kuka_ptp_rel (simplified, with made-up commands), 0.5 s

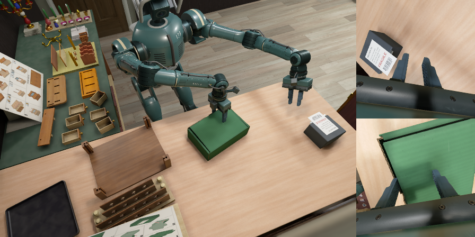R joints 111 2 -116 76 111 -69 -23, 508 30 94, 14 0 -99, 99 0 14, 66. L joints 84 36 -59 49 73 -81 -71, 685 335 154, 42 -16 -89, -90 -21 -39, 28. Torso joints 320. Base. Camera 939 -448 968, -50 28 -82, 55 83 -5

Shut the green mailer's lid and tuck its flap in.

R: GRIP(66.2)
L: PTP_REL {A1 -5.70, A2 8.98, A3 -0.69, A4 4.93, A5 -1.50, A6 20.89, A7 -18.35}
L: GRIP(42.3)
